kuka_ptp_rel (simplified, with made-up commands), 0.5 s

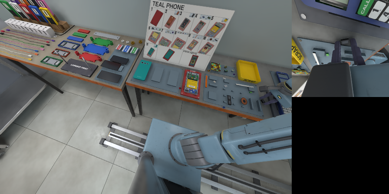R joints 60 29 25 101 -31 62 17, 424 -334 836, 0 0 -100, -90 -44 0, 23. Torso joints 343. Base. Camera 0 204 1310, 44 14 -89, 31 -95 0

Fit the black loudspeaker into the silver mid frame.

PTP_REL {A1 0.06, A2 -0.05, A3 0.03, A4 0.09, A5 0.06, A6 -0.08, A7 -0.04}
GRIP(0.0)
